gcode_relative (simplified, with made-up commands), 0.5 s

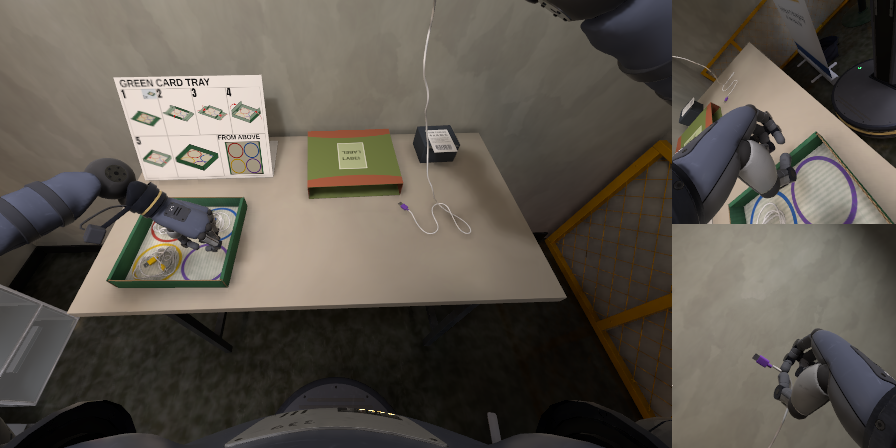R 591 -99 1390, 78 27 -57, 54 19 82, 0, tips 18 39 106, 20 52 108, 7 44 65, -10 43 57, -22 42 52. L 446 301 914, 0 0 -100, 14 99 0, 6, tips 17 -32 106, 18 -62 108, 6 -43 74, -10 -40 66, -21 -39 60. Base. Head 0 54. Camera 123 0 1463, 58 0 -81, 0 -100 0

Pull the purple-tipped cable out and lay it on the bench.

T1 G91 G1 X-4.7 Y-41.7 Z108.9 A2.9 B-8.5 C-3.8 S0.0
T2 G91 G1 X0.0 Y0.0 Z0.0 A0.0 B0.0 C0.0 S5.2
